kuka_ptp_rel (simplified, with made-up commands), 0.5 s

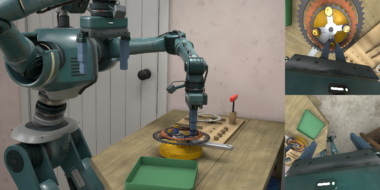R joints 146 57 -128 83 -63 106 -138, 436 -400 1206, 0 1 -100, -39 -92 0, 110. L joints 98 21 -106 83 100 -78 -95, 509 80 950, 0 0 -100, -44 90 0, 19. Torso joints 405. Base. Camera 945 -1261 1339, -42 89 -20, 90 43 1

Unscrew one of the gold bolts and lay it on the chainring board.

R: PTP_REL {A1 0.12, A2 -0.27, A3 0.11, A4 -0.43, A5 0.15, A6 0.32, A7 -0.13}
L: PTP_REL {A1 -0.72, A2 0.39, A3 1.70, A4 0.24, A5 -1.04, A6 -1.15, A7 -52.96}
SET_torso({t1 -2.9})
